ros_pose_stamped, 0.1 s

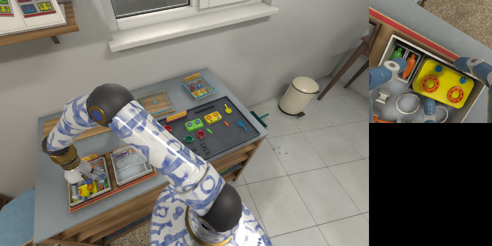R 380 361 55, -26 2 -97, 4 100 1, 74, tips 0 -44 147, 39 22 146, -40 22 147. Base. Camera 7 118 780, 55 -27 -79, -44 -90 0
pose: {position: {x: 0.3804, y: 0.3610, z: 0.0549}, orientation: {x: -0.020, y: -0.991, z: -0.006, w: 0.130}}
gripper: {position: 0.0738}
thumb: {thumb_x: 0.0000, thumb_y: -0.0443, thumb_z: 0.1469}
index: {index_x: 0.0387, index_y: 0.0222, index_z: 0.1465}
middle: {middle_x: -0.0403, middle_y: 0.0216, middle_z: 0.1467}
base: {forward: 0.0000, left: 0.0000, turn_left: 0.000}

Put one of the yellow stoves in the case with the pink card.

pose: {position: {x: 0.3827, y: 0.3611, z: 0.0576}, orientation: {x: -0.019, y: -0.991, z: -0.006, w: 0.131}}
gripper: {position: 0.0720}
index: {index_x: 0.0385, index_y: 0.0221, index_z: 0.1464}
middle: {middle_x: -0.0374, middle_y: 0.0225, middle_z: 0.1467}
base: {forward: -0.0001, left: 0.0000, turn_left: 0.000}
